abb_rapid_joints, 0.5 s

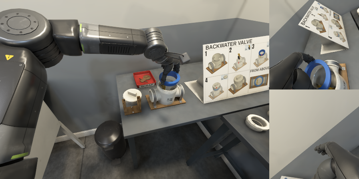R joints 66 96 -18 134 43 -89 149, 439 -470 381, 98 0 -21, -1 -100 -1, 96, tips 15 -12 123, 21 106 124, 4 106 125, -13 107 122, -28 104 102. L joints 130 22 -116 89 89 -43 44, 607 9 159, 9 -4 -100, -87 49 -10, 91, tips 15 4 125, 24 -102 125, 6 -102 126, -10 -43 56, -22 -41 51. Torso joints 178. Base. Head 18 33. Camera 164 25 465, 69 26 -67, 30 -95 -5
T_ROB_R: MoveAbsJ [66.0,96.4,-18.3,134.0,42.6,-89.0,149.0], vmax, fine, tool0;
T_ROB_R: g_MoveTo 96.0;
T_ROB_R: Set_thumb [14.9,-12.0,123.1];
T_ROB_R: Set_index [21.1,105.7,124.2];
T_ROB_R: Set_middle [3.9,106.3,125.3];
T_ROB_R: Set_ring [-12.6,106.7,121.6];
T_ROB_R: Set_little [-28.2,104.4,102.2];
T_ROB_L: MoveAbsJ [129.7,21.6,-115.6,89.2,89.2,-43.4,44.0], vmax, fine, tool0;
T_ROB_L: g_MoveTo 90.8;
T_ROB_L: Set_thumb [14.6,4.0,124.8];
T_ROB_L: Set_index [24.1,-102.0,125.3];
T_ROB_L: Set_middle [6.0,-101.5,125.9];
T_ROB_L: Set_ring [-9.8,-43.1,55.9];
T_ROB_L: Set_little [-21.8,-41.5,51.0];
Set_torso [177.9];
Set_base [0.0,0.0,0.0];
Set_head [17.9,33.0];

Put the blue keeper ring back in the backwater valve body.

T_ROB_R: MoveAbsJ [65.9,96.3,-18.3,134.0,42.6,-89.0,149.0], vmax, fine, tool0;
T_ROB_L: MoveAbsJ [129.3,22.9,-118.4,95.2,77.0,-39.2,55.7], vmax, fine, tool0;
T_ROB_L: g_MoveTo 75.9;
T_ROB_L: Set_thumb [16.7,-34.6,124.4];
T_ROB_L: Set_index [22.3,-80.5,129.0];
T_ROB_L: Set_middle [6.3,-83.1,125.6];
T_ROB_L: Set_ring [-9.9,-43.4,55.7];
T_ROB_L: Set_little [-21.2,-41.0,51.8];
